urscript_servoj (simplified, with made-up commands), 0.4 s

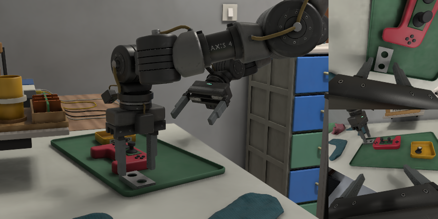R joints -27 -1 -4 100 -34 -21 166, 328 -65 860, 61 58 -54, 69 -73 0, 110. L joints 20 5 -8 65 -55 -81 -5, 496 205 821, 0 0 -100, -91 -41 0, 56. Torso joints 945. Camera 546 1031 1108, -13 -97 -20, -99 13 0
right: servoj([-0.4651, -0.0230, -0.0701, 1.7482, -0.5920, -0.3708, 2.9054])
right: rq_move(0)
left: servoj([0.3560, 0.0820, -0.1338, 1.1390, -0.9636, -1.4222, -0.0903])
left: rq_move(126)
set_torso([0.945])

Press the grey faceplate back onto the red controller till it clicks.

left: servoj([0.3734, 0.1174, -0.2421, 1.0593, -0.8600, -1.3145, -0.1160])
